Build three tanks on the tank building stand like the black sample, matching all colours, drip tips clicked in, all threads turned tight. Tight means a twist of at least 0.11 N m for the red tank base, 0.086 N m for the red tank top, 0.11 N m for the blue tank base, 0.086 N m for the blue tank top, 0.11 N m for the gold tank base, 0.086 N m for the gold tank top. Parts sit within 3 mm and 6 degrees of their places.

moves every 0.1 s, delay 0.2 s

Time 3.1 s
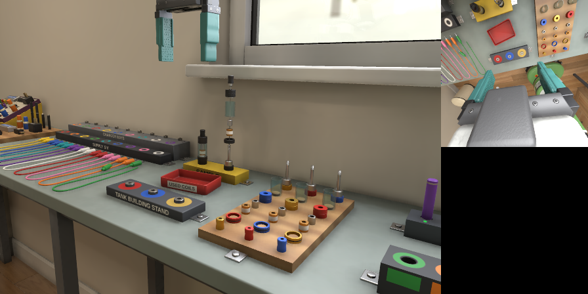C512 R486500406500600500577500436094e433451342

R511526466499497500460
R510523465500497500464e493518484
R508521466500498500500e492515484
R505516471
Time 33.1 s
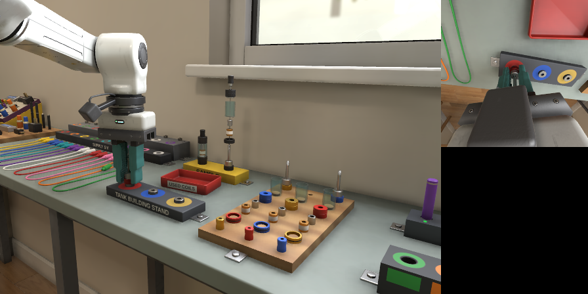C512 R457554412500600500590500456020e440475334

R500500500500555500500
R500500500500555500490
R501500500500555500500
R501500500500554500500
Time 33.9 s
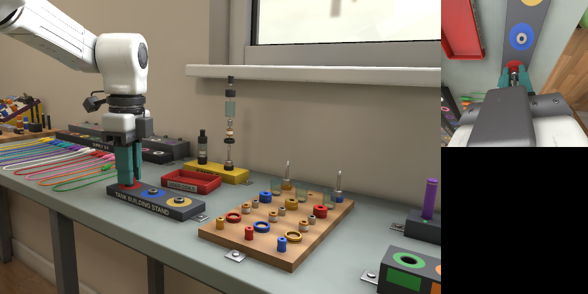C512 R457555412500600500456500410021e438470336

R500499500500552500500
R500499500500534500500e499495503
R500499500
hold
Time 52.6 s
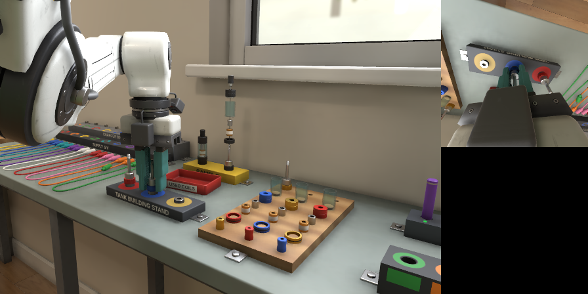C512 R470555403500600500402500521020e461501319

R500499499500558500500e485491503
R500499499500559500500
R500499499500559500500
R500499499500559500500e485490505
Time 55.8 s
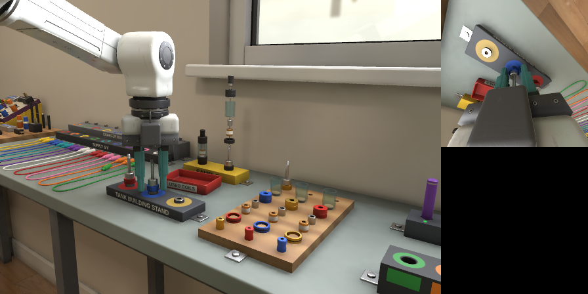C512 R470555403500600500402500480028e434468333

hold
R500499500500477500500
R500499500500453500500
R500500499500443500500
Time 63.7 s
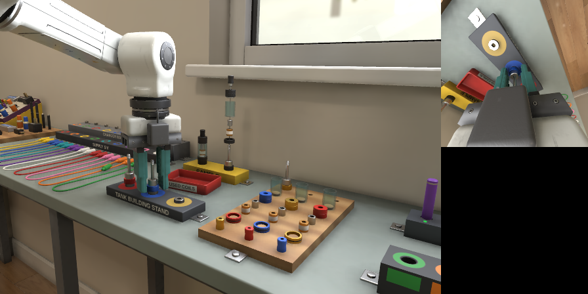C512 R470555402500600500426500433029e435471332

R500500500500443500500
R500500500500443501500
R500499500500442501500
R501499500500442500500e505511495
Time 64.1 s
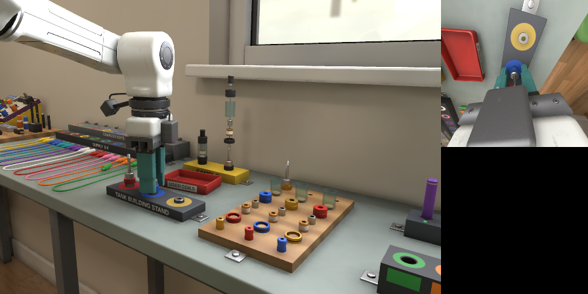C512 R470555402500600500500500400029e436476329

R500500499500442500500
R500500500500442500500
R500500500500442500500
R500499500500442500500e507511495
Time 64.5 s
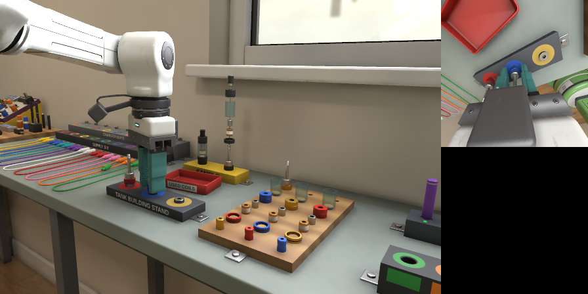C512 R470555402500600500574500433029e439481327

R500500499500443501500
R500500499500443501500
R500500500500442500484e509512495
R500499500500442500500
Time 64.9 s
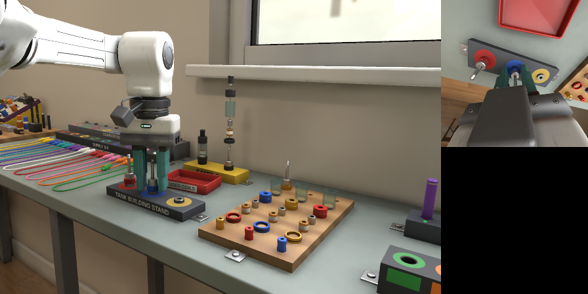C512 R470555402500600500599500510029e442486325

R500500500500446500500
R501500500500466500500
R500500500500487501500
hold
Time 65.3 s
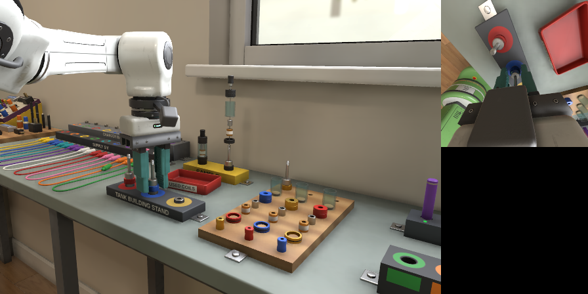C512 R470555402500600500569500572024e446491323

R499500500500500500500
hold
hold
R500500499500500500490
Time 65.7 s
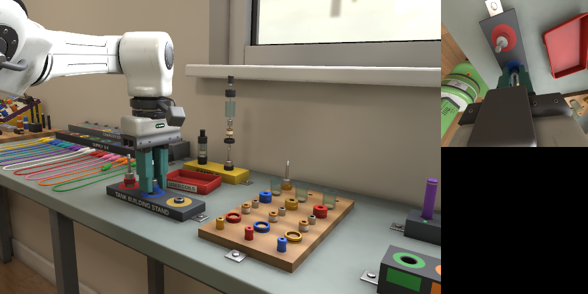C512 R470555402500600500567500574020e447491323

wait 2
R499500500500523500500e493493503
R499500500500546500500
R499500500500557500500
R500499500500558500500e489486506
R500499500500558500500
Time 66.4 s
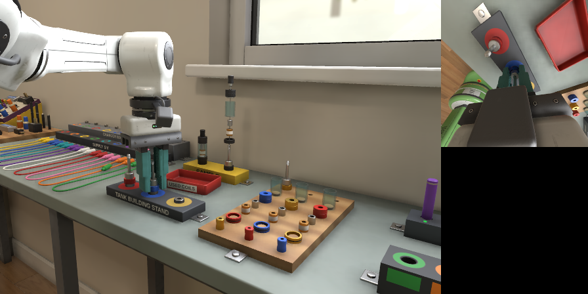C512 R470555402500600500591500541020e444487324

R499499500500558500500
R499499500500558500500
R499499500500558500500e491485507
R499499500500558500500
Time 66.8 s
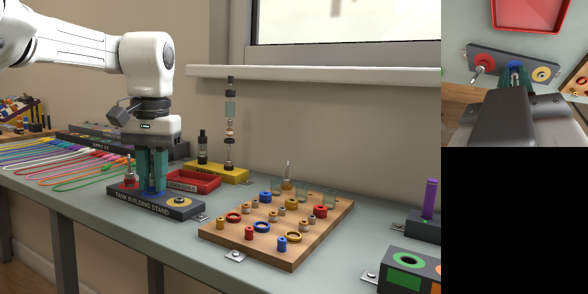C512 R470555402500600500591500459020e440482326

R499499500500558500500
R499499500500558500500
R500499500499558500500e495486507
R500499499499558500500
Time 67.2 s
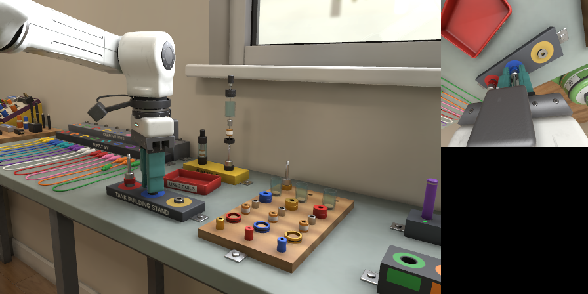C512 R470555402500600500531500405020e437477329

R499499499500558500500
R499499499500557500500e495487506
R499499499499554500500
R499499499499535500500
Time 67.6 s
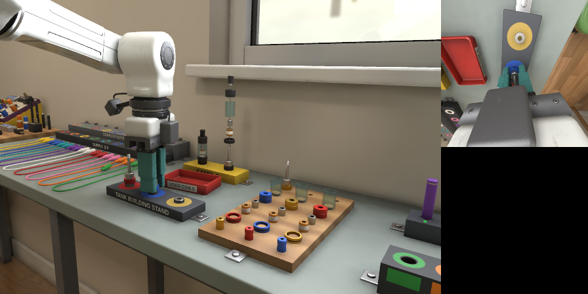C512 R470555403500600501450501413020e435472331

R500499499500514500500
hold
hold
R499499499499501500516
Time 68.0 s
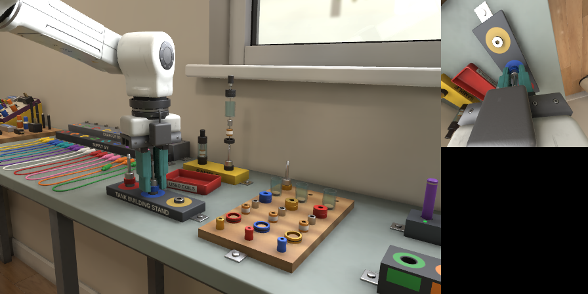C512 R470555403500600500420501440020e434470332

hold
R499499499500500501500
hold
hold
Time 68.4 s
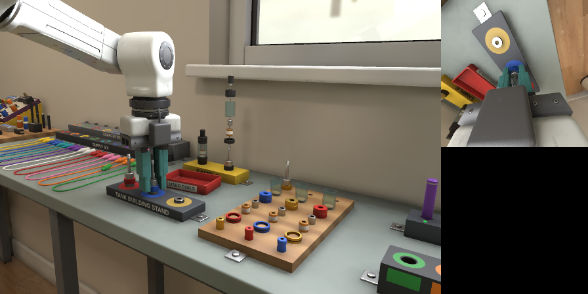C512 R470555402500600500420500441024e434470332

hold
hold
hold
R500489500
R500476500
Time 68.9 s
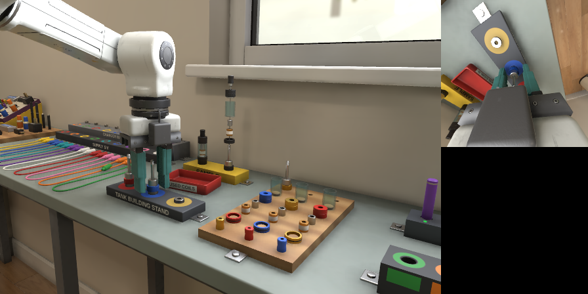C512 R470554402500600500420500440036e434470332

R500462500
R504455500500497500500
R518460503500479500500e499485509
R535472505500460500500e513495516
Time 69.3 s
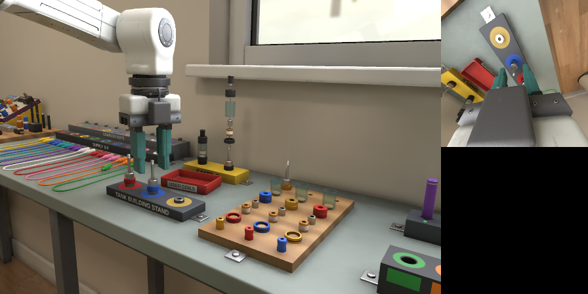C512 R470541402500600501421500439036e430464332

R548484507499451500500e525503521
R553492508500449500500e531508522
R554497508500448500500e535510522
R555499508500448500500e538511520
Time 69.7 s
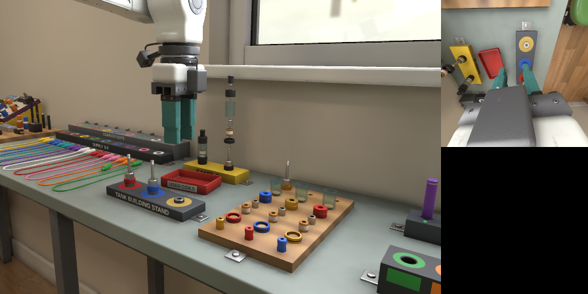C512 R488532406500600500473500404036e439464340

R555501508500448500500e541510519
R555504508501448500500e543510517
R554507507501448500500e545510515
R552509507500451500500e545508513
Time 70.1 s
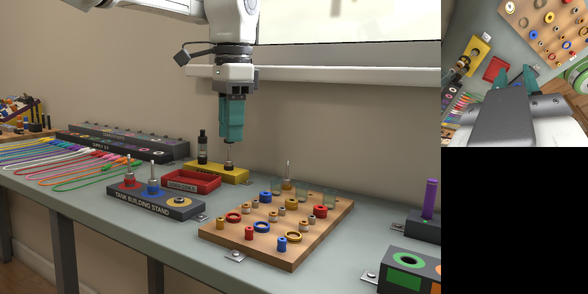C512 R511533410500600500546500411036e455469349

R546513506500469500500
R537515505
R524515503501498500500
R512513502
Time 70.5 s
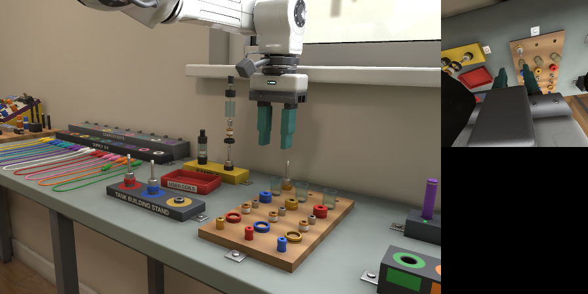C512 R530538414500600499581500441036e473471355

R504508501
hold
hold
hold
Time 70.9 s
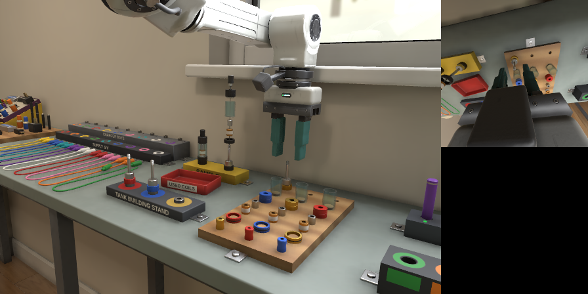C512 R533542415500600500581500441036e477472355

R499507500
R499515500
R500521500
R500524500
R500524499
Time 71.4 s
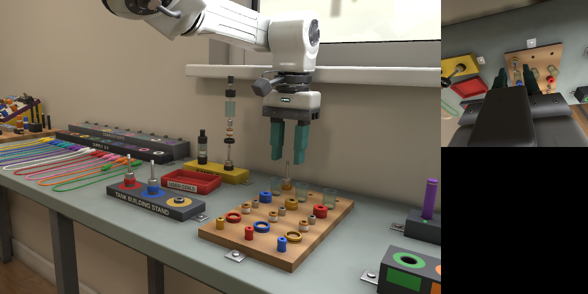C512 R533546415500600500581500441036e478474354

R500521499
R500515500
R500509500
R500504500
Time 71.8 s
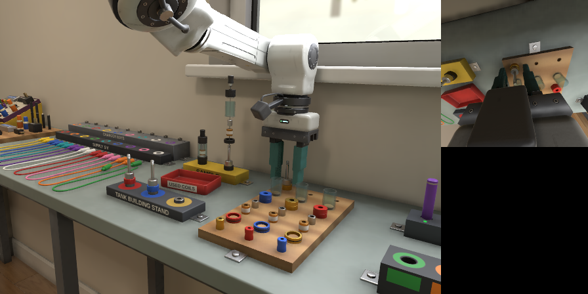C512 R533555414500600500581500441036e481477353

hold
hold
R500499500500500500477
hold
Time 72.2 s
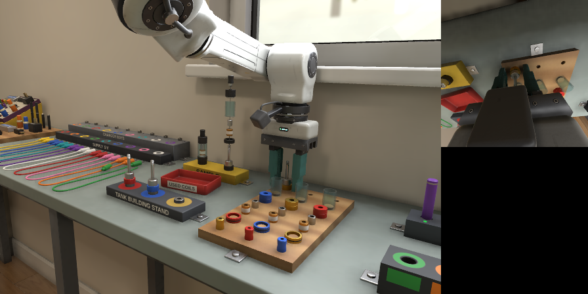C512 R533557415500600500581500441036e482477353

hold
hold
hold
hold
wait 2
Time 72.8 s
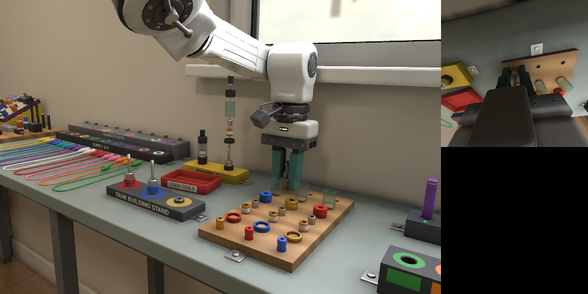C512 R533557415500600500581500441021e482477353

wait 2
R500490500500500500490
R499478499
R493469497e481490503
R484467494499496500500
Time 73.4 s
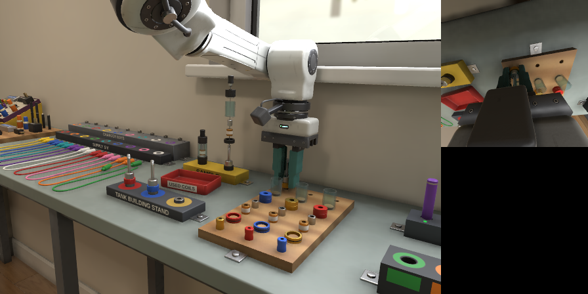C512 R533553415500600500581500441020e480476353

R470474489499476500500
R459485484500454500500
R453494482500443500500e460520472
R452498481500440500500e465521470
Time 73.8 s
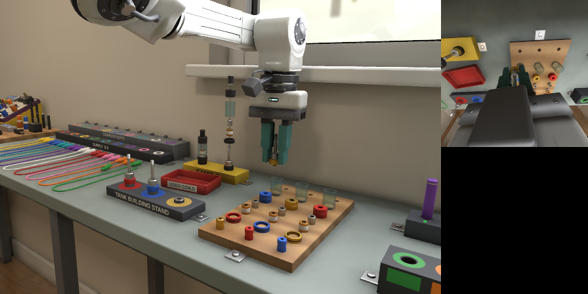C512 R522542410500600500596500471020e466477349

R452501481499440501500e471522466
R453503481499440500500e477524463
R453507482500440500500e482525461
R454510483500439501500e488526461
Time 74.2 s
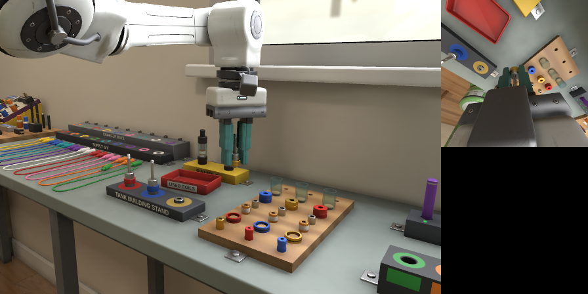C512 R502542401500600500584500554020e453487334

R461514485500440501500e497525464
R469517487499444501500e504523469
R480516492500464500500e505515480
R490513496500486500500
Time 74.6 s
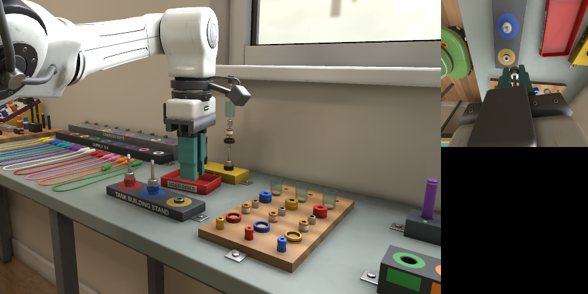C512 R486548394500600500514500599020e452497318

R497508499
hold
R500500500
hold
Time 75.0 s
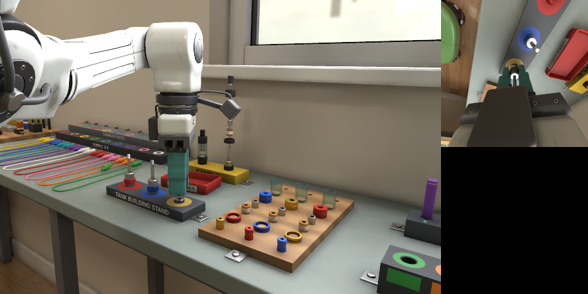C512 R483552393500600500502500600020e453499316

hold
R500501500
R500502500
R500503500
R500503500
R500503500
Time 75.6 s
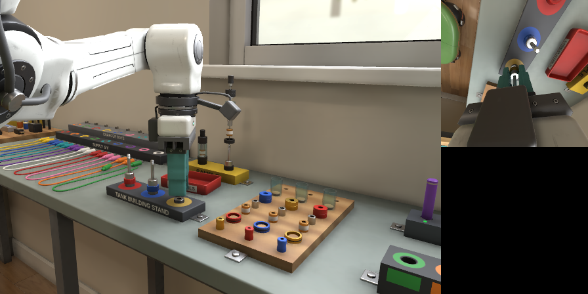C512 R483553393500600500502500600020e453499315

R500502500
hold
R500500500
hold
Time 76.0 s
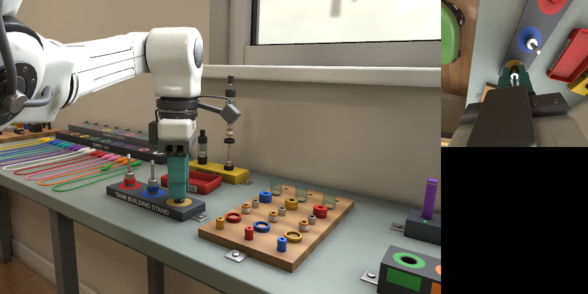C512 R483554393500600500502500600020e453499315

hold
R500500500
R500501500500504500500
R500501500500522500500
R500501500500542500500e486490506
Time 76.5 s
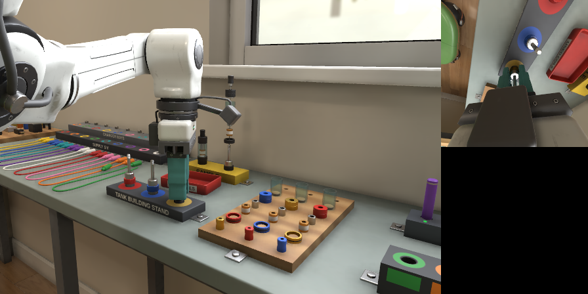C512 R483554393500600500504500600020e453499315

R500501500500552500500
R500501500500554500500
R500501500500555500500e484483509
R499501500500555500500
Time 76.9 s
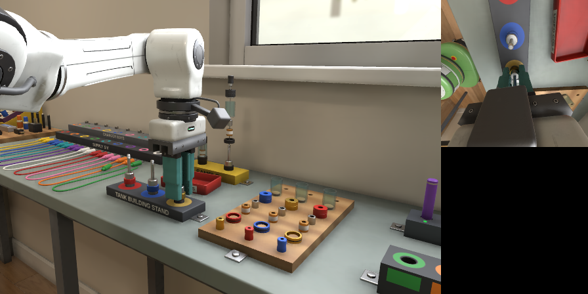C512 R483554393500600500565500576020e447495318

R499501500500554500500
R499501500500554500500e488483510
R500501500500555500500
R500501500499555500500
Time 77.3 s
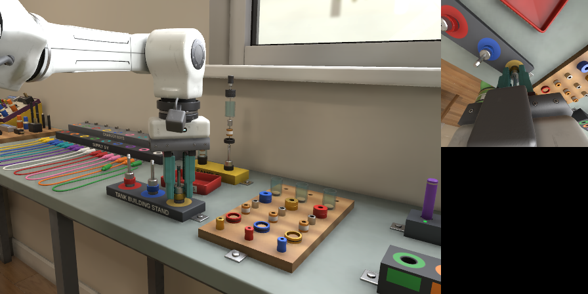C512 R483554393500600500600500507020e441488322

R500501500499554500500
R499501500500554500500e491482510
R499501500500554500500
R499501500500554500500
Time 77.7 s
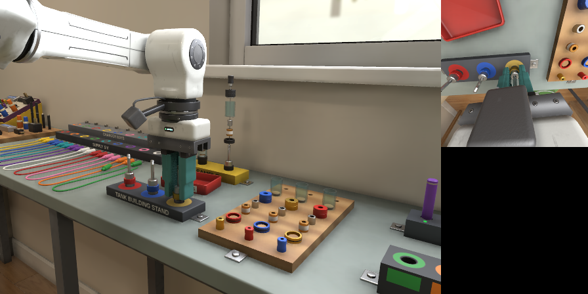C512 R483554393500600500575500434020e437481326

R499501500500555500500
R499501500499555500500
R499501500499554500500e496484511
R499501500500554500500
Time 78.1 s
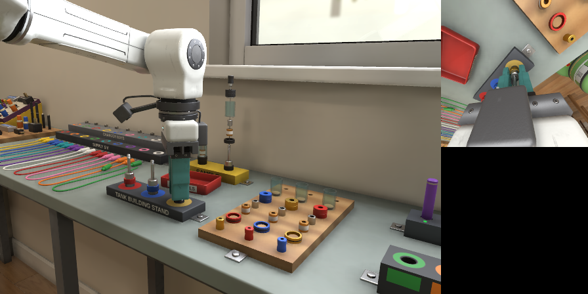C512 R483554393500600500506500400020e435474329

R499501500500554500500
R499501500500554500500
R499501500500555500500e499485509
R499501500500555500510
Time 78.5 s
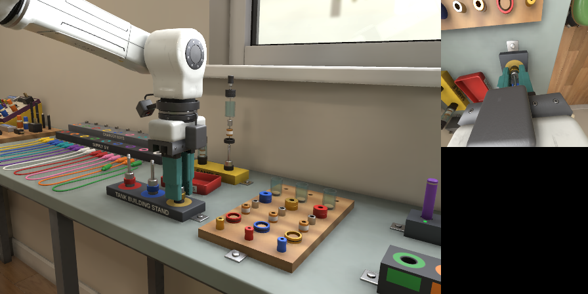C512 R483554393500600500434500425020e433469332

R499501500500554500508
R499501500500550500500
R499501500500533500500
hold
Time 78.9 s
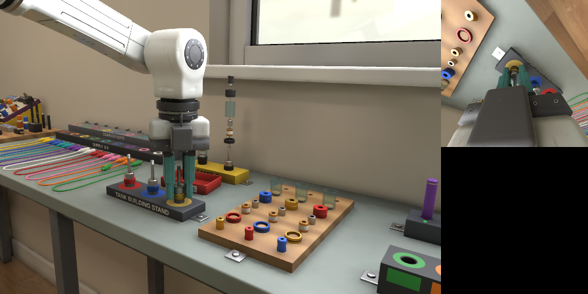C512 R483554393500600500400500492021e433463336

hold
hold
hold
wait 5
R501500500500477500500
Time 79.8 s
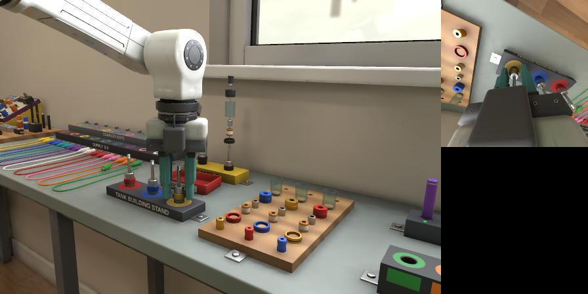C512 R483555393500600500400500503028e433463336

R501500500500454500500e500508496
R500500499500443501500
R500499500500442501500
R500500500500442500500
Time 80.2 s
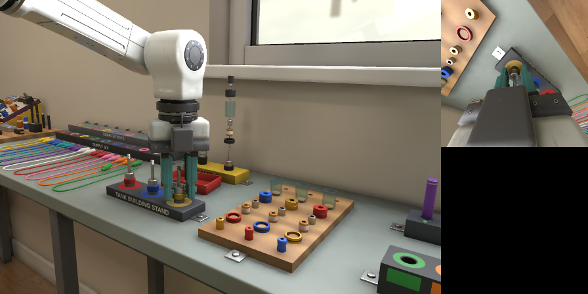C512 R483555393500600500412500452028e433466334

R500500500501442500500
R500500500500442501500e502512492
R500500499500443501500
R500500500500443500500
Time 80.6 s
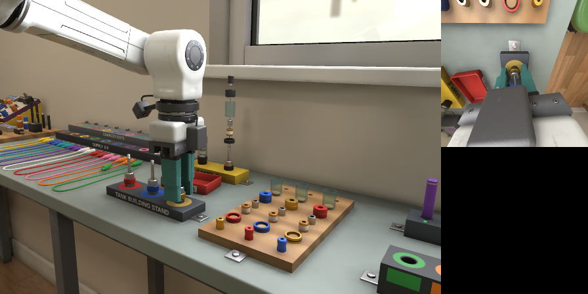C512 R483555393500600500477500403028e434472331

R500500500500442500500
R500500500500442501500e505514491
R500500499500442501500
R500499500500442500500
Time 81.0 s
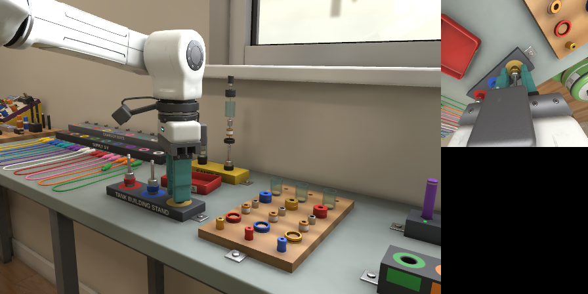C512 R483555393500600500557500418028e436479327

R501499500500443500500
R500500500500443501500e509516491
R500500499500442501500
R500500500500442501500
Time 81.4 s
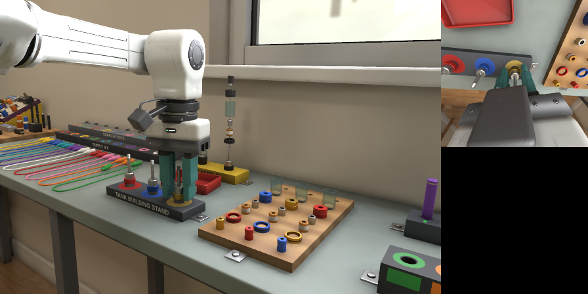C512 R483555393500600500599500487028e440486323

R501500500501442500500e513516490
R501500500501443500500
R500499500500443501500
R500500500500442501500e516516492
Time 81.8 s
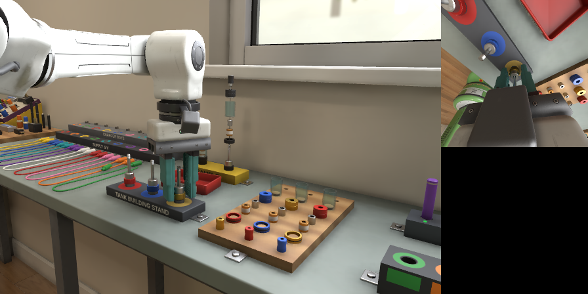C512 R483555393500600500576500565028e446493319

R500500500500442500500
R500500500500442500500
R501500499500443500500e518513492
R500500499500443501500
